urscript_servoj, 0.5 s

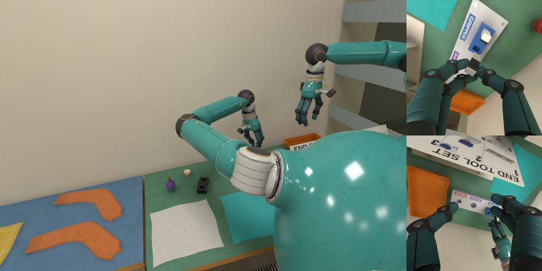R joints 126 55 -75 108 120 -93 -38, 374 -57 1134, 1 1 -100, -51 86 1, 52, tips 0 -35 145, 12 35 147, -12 34 146. L joints 93 55 -66 95 -85 84 95, 511 113 968, 2 -17 -98, 82 57 -8, 1, tips 0 10 144, 12 -15 147, -12 -1 143. Torso joints 460. Base. Camera -438 358 1535, 89 -1 -46, -7 -99 -10
servoj([2.2039, 0.9547, -1.3099, 1.8844, 2.0905, -1.6261, -0.6704]) # right
rq_move(149) # right
set_thumb([0.000, -0.035, 0.145]) # right
set_index([0.012, 0.035, 0.147]) # right
set_middle([-0.012, 0.034, 0.146]) # right
servoj([1.6226, 0.9582, -1.1510, 1.6548, -1.4775, 1.4705, 1.6632]) # left
rq_move(254) # left
set_thumb([0.000, 0.010, 0.144]) # left
set_index([0.012, -0.015, 0.147]) # left
set_middle([-0.012, -0.001, 0.143]) # left
set_torso([0.460])
set_base([0.000, 0.000, 0.0000])

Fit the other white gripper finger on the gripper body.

servoj([2.2025, 0.9550, -1.3101, 1.8846, 2.0902, -1.6250, -0.6708]) # right
rq_move(148) # right
set_middle([-0.012, 0.034, 0.147]) # right
servoj([1.5786, 0.9423, -1.1686, 1.6560, -1.5168, 1.4237, 1.6520]) # left
rq_move(255) # left
set_thumb([0.000, -0.002, 0.139]) # left
set_index([0.012, 0.003, 0.140]) # left
set_middle([-0.012, 0.001, 0.142]) # left
set_base([0.000, 0.000, 0.0001])
